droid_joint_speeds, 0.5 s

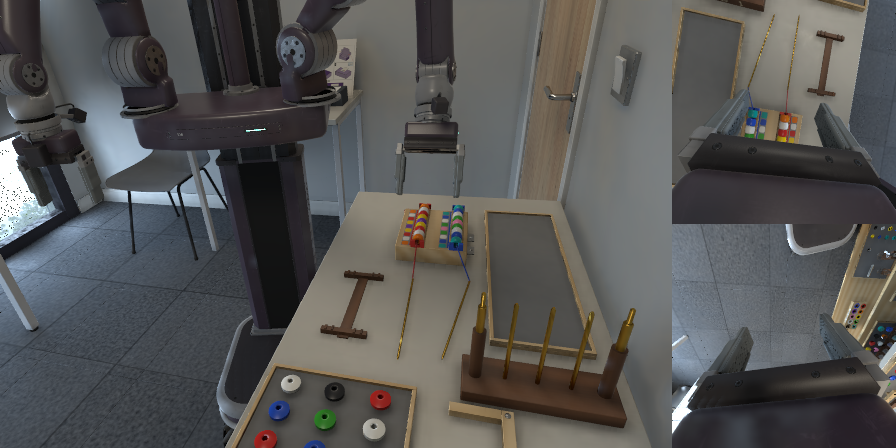R joints 17 0 40 117 0 23 -17, 316 -266 203, 0 0 -100, 0 100 0, 94. L joints 63 40 -1 137 97 32 7, 306 413 170, 52 -13 -84, -24 -97 0, 94. Torso joints 781. Base. Camera 1039 290 519, -87 -6 -49, -3 100 -8

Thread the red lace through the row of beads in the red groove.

[0.00, 0.00, 0.00, 0.00, 0.00, 0.00, 0.00, 0.00, 0.59, -0.13, -0.08, 0.07, -0.83, 0.02, 0.29, 0.00, 0.000, 0.000, 0.000, 0.000]
